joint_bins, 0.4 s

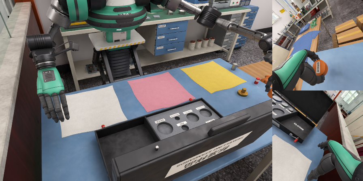R joints -6 35 20 131 38 -86 9, 409 -346 129, 0 1 -100, 100 0 0, 96, tips 15 -12 123, 21 106 124, 4 106 125, -13 107 122, -28 104 102. L joints 56 51 -44 62 43 -58 35, 635 488 91, 1 1 -100, -89 -46 -1, 52, tips 15 -12 124, 24 -79 126, 7 -79 125, -10 -43 56, -22 -42 51. Torso joints 282. Base. Camera 925 -301 546, -72 33 -61, 41 91 1

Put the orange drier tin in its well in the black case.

128 128 128 128 128 128 128 255 128 128 128 128 128 128 128 128 128 128 128 128 128 128 128 117 130 126 181 117 108 152 98 128 128 128 128 128 128 128 128 128 128 128 128 128 128 128 128 128 128 128
